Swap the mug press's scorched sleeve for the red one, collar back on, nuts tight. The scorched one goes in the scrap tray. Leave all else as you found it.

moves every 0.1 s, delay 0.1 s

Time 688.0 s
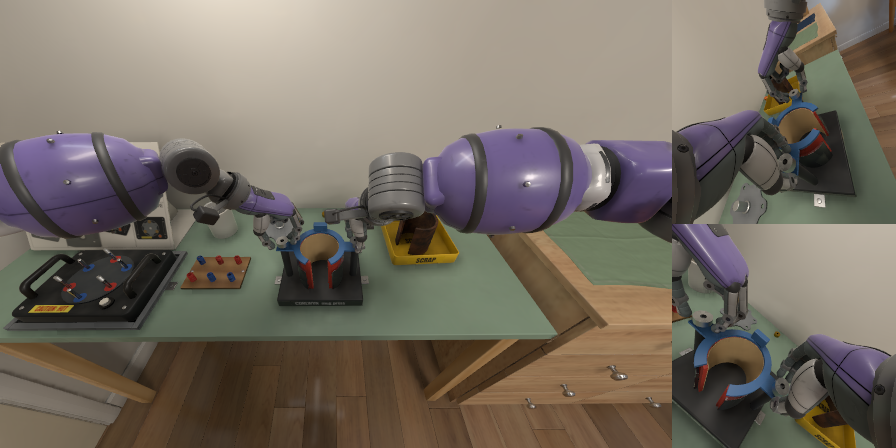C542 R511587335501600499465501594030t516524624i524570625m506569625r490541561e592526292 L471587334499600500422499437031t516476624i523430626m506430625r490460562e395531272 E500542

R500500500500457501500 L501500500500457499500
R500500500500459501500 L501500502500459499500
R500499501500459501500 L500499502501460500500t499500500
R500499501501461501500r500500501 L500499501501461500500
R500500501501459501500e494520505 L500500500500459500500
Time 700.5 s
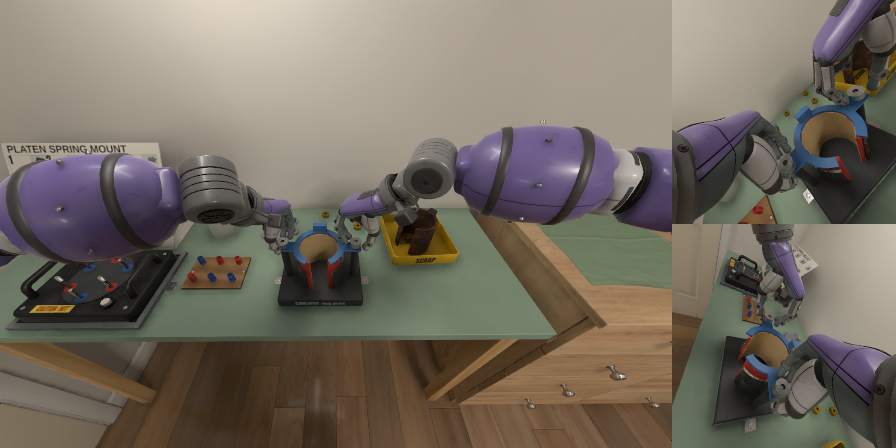C542 R511588335501600499408501538031t515524624i524569625m506570625r490540566e596530289 L471587334500600500493500400030t515476624i524431625m506431625r490460565e400537277 E500542

R500500500500454500500e482527511 L500500501500454500500r500500501e532503527
R500500500500449500500t500505500i500496500m500496500 L500500500499449501500t500495500i500504500m500504500
R500499501500446500500 L500500500499446501500e545497529
R499500500500455500500t500505500i500496500 L500501500500455501500t500495500i500504500m500504500e537490522
R499500500500477500500t500504500i500496500m500496500 L500499500500477501500t500499500i500504500m500504500
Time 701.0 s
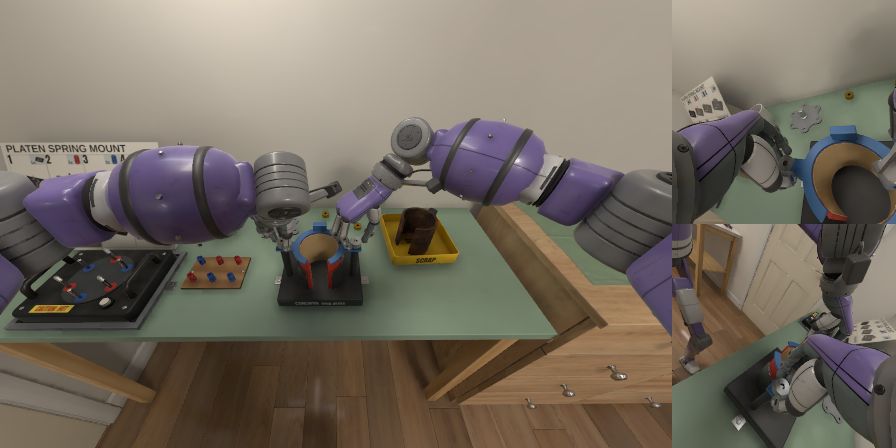C542 R511587335500600499412500453023t515528624i524566625m506566625r490540566e580538297 L471587334500600500572500431024t514473625i524434625m506434625r490460566e418536290 E500542

Ri500496500m500496500 Lt501495499i500501500m500501500
R500500500501499500500t500507498i499498499m500498499 Lt503481494i499507498m500507497r500500498
R500500500t503526490i498489496m499490495r500500497 Lt504470489i498512496m500511495r500500497
Rt505540479i497482492m499483491 Lt503475491i498510497m500509496
R500500500500511499500t504535483i498484494m499485493r500500497 L499500501500510500500t504471488i498512495m499510495r500500497e493488497
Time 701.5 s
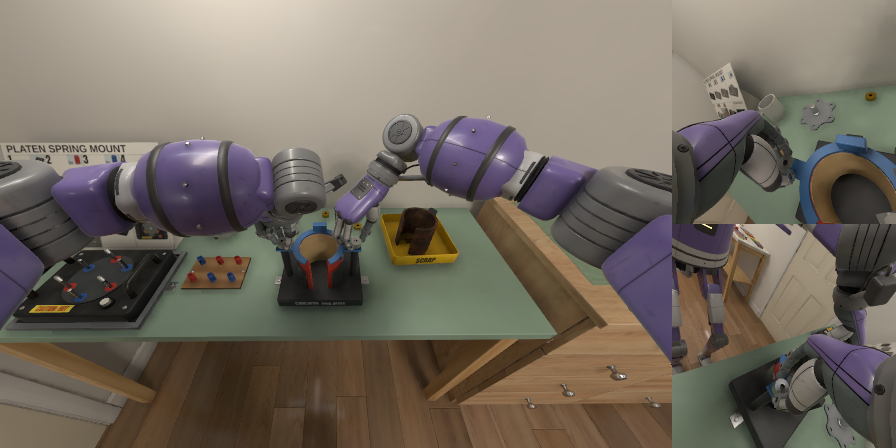C542 R511587335500600500415500447016t516532624i524563624m506563624r490540564e579538298 L471587333500600500576500435017t514469624i524437625m506438624r490460563e420536291 E500542

R499500500500533499500t504534484i497483494m499484493r500500497 L499500502500532500500t505469487i498513495m499511495r500500497e476481488
R499500500500548500500t504533485r500500497 L499500501500547500500t505470487
R499499500500550501500t505530487i497485495m500486495 L499500501500550500500t505471488i498512496m500509496r500500497
R499500501500546501500t505526490i498487496m501489496r500500497e525485485 L499500502500547499500t504473489
R499500502500544501500t505522492i498490497m501491497 L500500502500545499500t502475490i498512496m500508497r500499497
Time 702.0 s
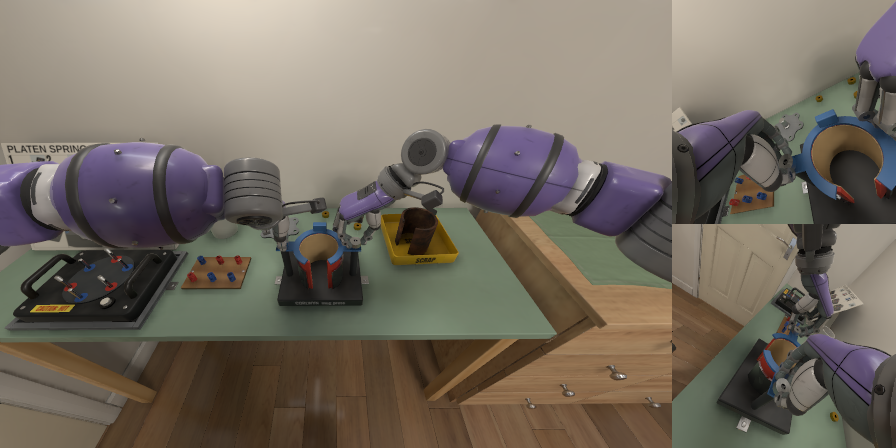C541 R511587335501600500402501519015t512532623i525562624m506563624r490540560e595535290 L471587334499600500513500401016t516469624i523436625m506439623r490460559e404531281 E500542

R499500501500542500500t506519494i497492498m500493497r500501497 L500500501500543500500t500476490i499512496m500507497
R500500502500541500500t508515496i497495499m500495498e503495498 L501500501500542500500t499477491i499512496m500506498r500499498
R500500502500542500500t510512497i498496499m500496498r500501498 L501500501499542499500t497478492m500505498r500499498
R500500500500543500500t511510498i499497499m500497499r500501499 L501500500500542499500
R499500500500542500500t512508498m500498499 L501500500500541499500t495478492m501504498r500499499
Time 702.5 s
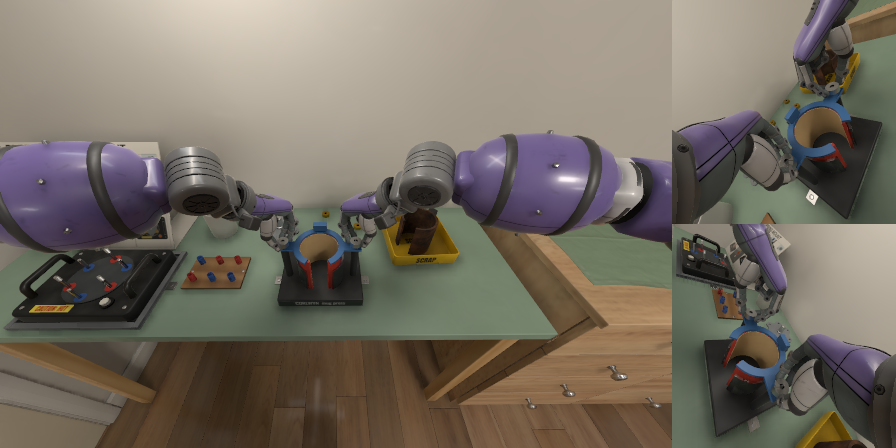C542 R511587335500600500442501581016t508532623i524564625m506562624r490542557e596531289 L471587333499600500441499420015t520468624i523436625m505440623r490458556e395530272 E500542

R498500500500542500500t513509498i498494498r499501499 L501500501500542499500t494479492
R497500499500541500500i499493498r499501499e473501517 L502499500500541499500
R498500500500545500500t512513496m500498499 L502499500500545499500t491479491r500499500
R498500501500551499500t512519494i499491497m500494498 L502499499500551499500
R498500501500554499500t507509498i499496499m500497499e450503521 L502499498500555499500t494489496i499507498m501502499
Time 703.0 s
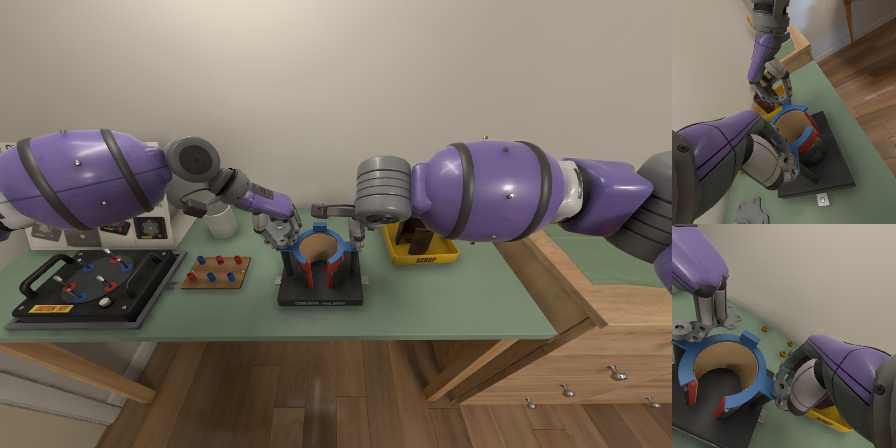C542 R512587335499600499520501598016t509531624i524563625m506560623r489543556e581533297 L470587334499600501401500487015t522467623i523434625m505440623r490457556e400535277 E500542

R497500500500556499500t502500500i499500500m500502501e449490518 L502499497499557500500t499500500i500501500m500499500r500501500
R498499501500545499500t501499500i500502500m500503501e456483513 L503499495498546500500t504502501i500501500
R499499500500522499500t502499500i500503500m500503500 L501499494498523500500t503503501i500501500m500496501
R500499499t503499500i500504500m500503500 Li500499499m500497500
Rt502499500i500504501m500503500 Lt501501499i500497500m500497500
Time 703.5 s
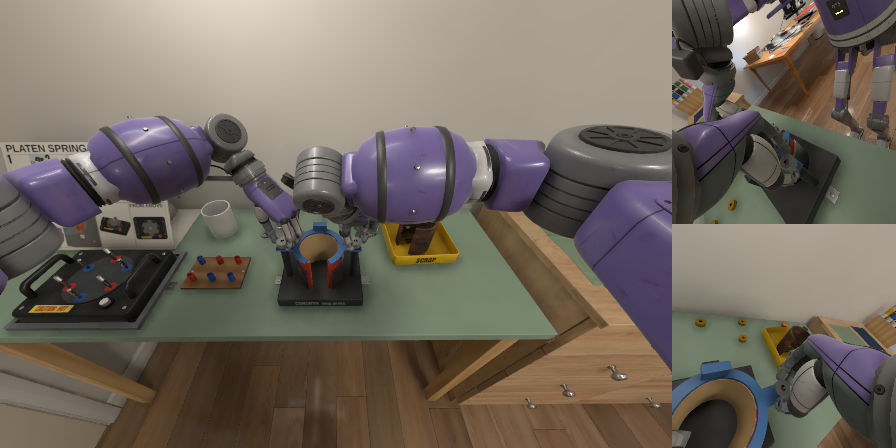C542 R511587335499600500572501569022t510528624i523565625m506565624r489543556e566529302 L471587334501600500411501547020t521471624i523433625m504438624r490458556e412537287 E500542

Rt503493500i500506500m500507500r500498504 Lt498508500i500494500m501491501r500501504
Rt503494500i500505500m500506500r501497506 Lt496510499m501490501r500502506
Rt503495500i500504500m500504501r501498508 Lt495507500i500498500m502491501r500502506
Lm501497500r500501506
R500494500m500501501r500500504e499491500 L500495500t498500501m501500501
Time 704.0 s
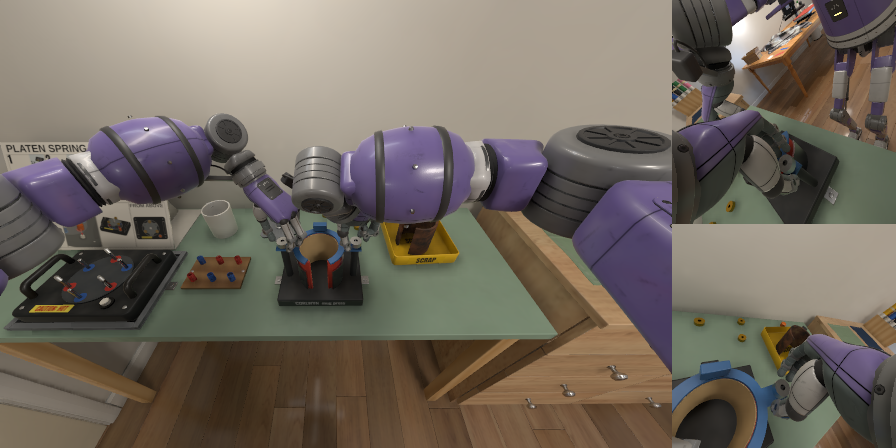C542 R511587335499600500572500569035t514521624i523572625m506572625r490540563e566529302 L471587334500600500412501547037t516479624i523428625m506427625r490460562e412537287 E500542

R500484500e499479499 L500487500r500500503
R504476498500497500500r500500502e506468496 L497478499500497500500r500500502
R511472495500491500500e517467492 L493473497501492500500
R518475492500486499500e528474489 L489477494500488500500
R521482490500483500500t501500500 L487484493500485500500
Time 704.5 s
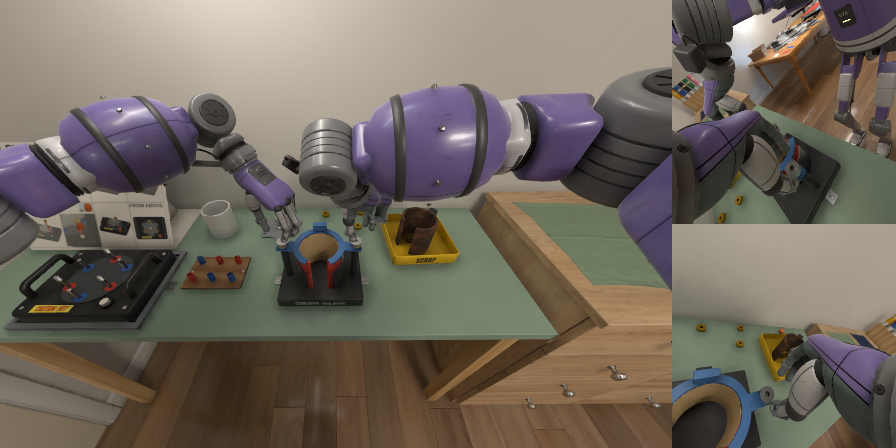C542 R515575333500600501563500577036t514521624i523572625m506572625r490540566e572516299 L468576332500600500407500537036t516479625i523428625m507428626r490460566e407532284 E500542

R522489490499481500500 L485491493500483500500
R522489491499481500500 L484492494500483500500
R522489491500481500500 L484493493499483500500
R522490490500481500500 L485493493500482500500
R522490490500482500500 L485493493500483500500
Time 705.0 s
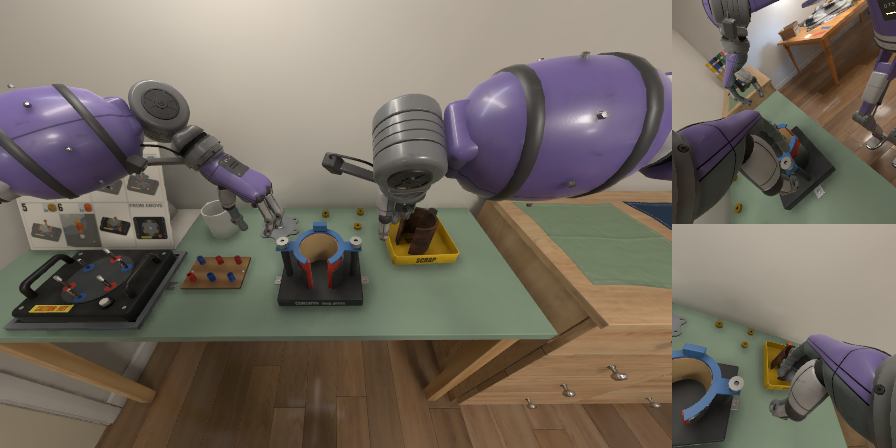C542 R527569328500600500532500595036t515521624i523572625m506572625r490540566e593513289 L460572328500600500400500505036t516479625i523428625m507428626r490460566e395530272 E500542

R521490491500483500500 L484492493500483500500e482493478
R516493493500487500500 L484493493500483500500
L484493493500483500500
R501500500500499500500 L484493493500483500500
L484493494500482500500
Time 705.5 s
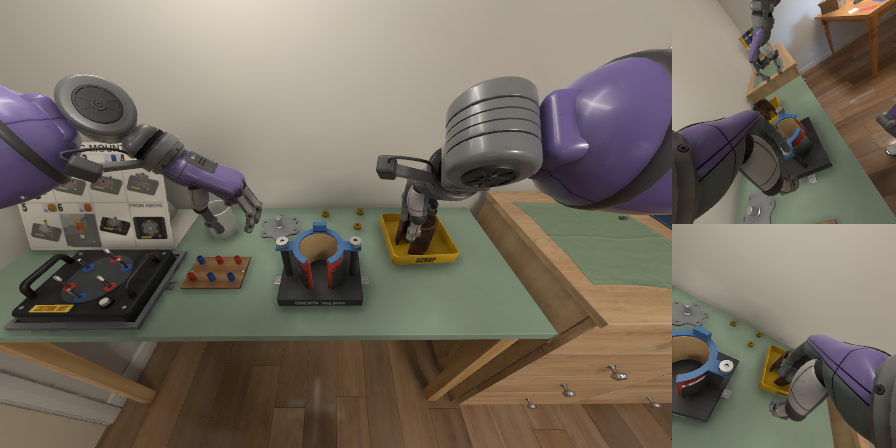C542 R534566326500600500514500599036t515521624i523572625m506572625r490540566e604514281 L452568324500600501404500474036t516479625i523428625m507428626r490460566e387528260 E500542

R500500500 L489495495500487500500
hold
hold
hold
L499500500
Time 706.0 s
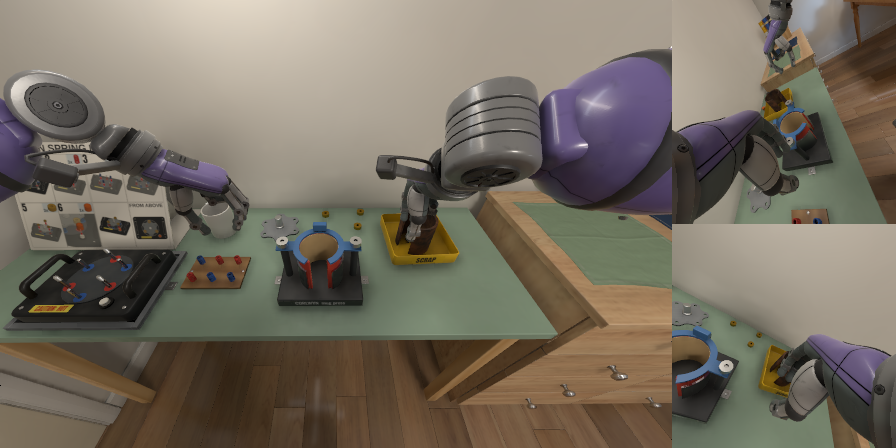C542 R534566326500600500515500599036t515521624i523572625m506572625r490540566e604514281 L449566323500600501407500463036t516479625i523428625m507428626r490460566e385527256 E500542

hold
hold
hold
hold
hold
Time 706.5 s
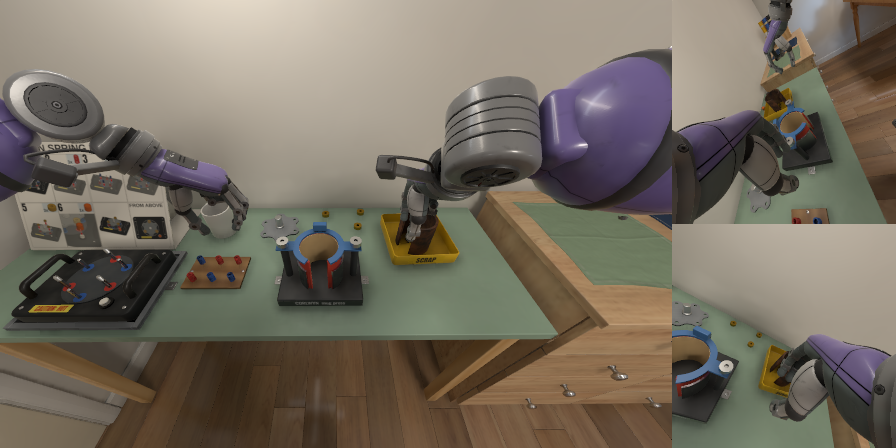C542 R534566326500600500515500599036t515521624i523572625m506572625r490540566e604514281 L449566323500600501407500463036t516479625i523428625m507428626r490460566e385527256 E500542

hold
hold
hold
hold
hold
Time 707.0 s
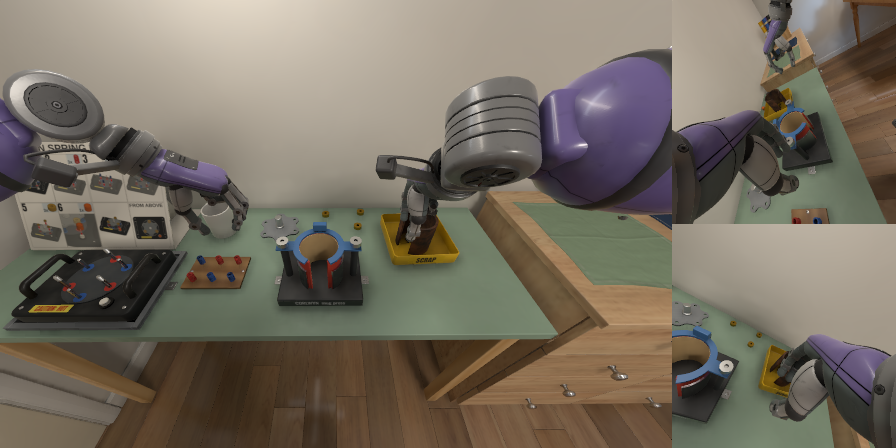C542 R534566326500600500515500599036t515521624i523572625m506572625r490540566e604514281 L449566323500600501407500463036t516479625i523428625m507428626r490460566e385527256 E500542

done
